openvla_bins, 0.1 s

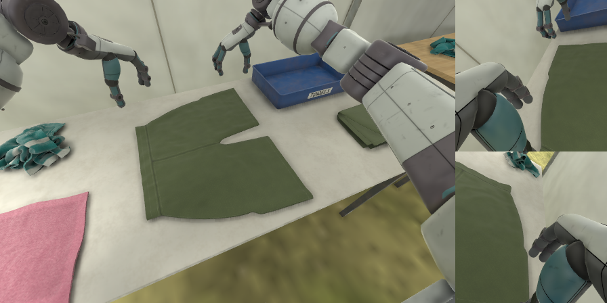R 22 -343 771, 0 62 79, -99 8 -6, 84, tips 22 6 153, 30 109 154, 6 112 154. L -286 -186 557, 0 62 78, -34 74 -59, 94, tips 22 -1 154, 30 -115 155, 6 -116 155. Base. Head -20 52. Camera 535, 0 -62 -78

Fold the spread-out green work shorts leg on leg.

126 128 133 128 128 128 160 128 130 128 128 127 128 128 126 128 124 130 134 128 135 139 183 127 126 128 128 130 128 128 128 128 128 128 128 128 128
